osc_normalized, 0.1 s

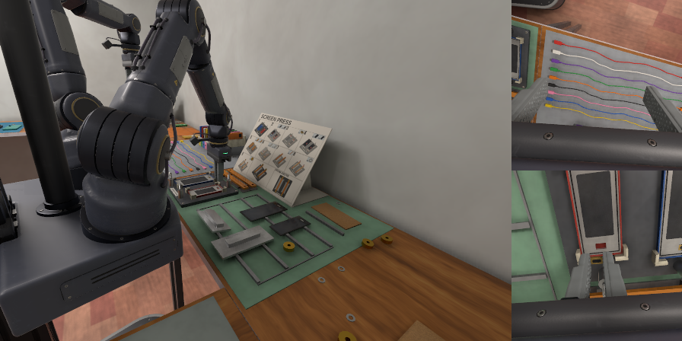R 433 62 65, 0 0 -100, 21 98 0, 13. L 321 482 364, 0 0 -100, 0 100 0, 110. Base. Camera -60 -624 408, 66 66 -35, 72 -69 4

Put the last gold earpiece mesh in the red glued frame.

[0.002, 0.006, -0.039, 0.000, 0.000, 0.000, 0.81, 0.000, 0.000, 0.000, 0.000, 0.000, 0.000, -1.00, 0.000, 0.000, 0.000]
